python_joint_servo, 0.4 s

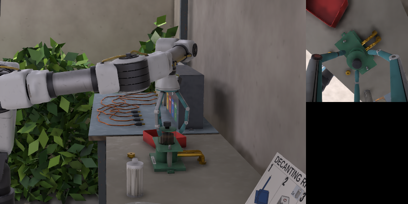R joints 103 14 -87 70 -85 97 -52, 601 42 974, 0 0 -100, 30 -95 0, 84, tips 0 -49 199, 42 24 200, -42 24 199. Torso joints 281. Camera 263 -1552 1377, 17 97 -18, 98 -18 0
arm.servo_j([1.799, 0.250, -1.519, 1.216, -1.487, 1.695, -0.904])
arm.gripper.move(0.084)
arm.move_thumb(0.000, -0.049, 0.199)
arm.move_index(0.042, 0.024, 0.200)
arm.move_middle(-0.042, 0.024, 0.199)
torso.move(0.281)

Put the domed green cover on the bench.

arm.servo_j([1.797, 0.249, -1.520, 1.216, -1.489, 1.693, -0.903])
arm.gripper.move(0.078)
arm.move_thumb(0.000, -0.045, 0.199)
arm.move_index(0.038, 0.022, 0.200)
arm.move_middle(-0.039, 0.023, 0.199)
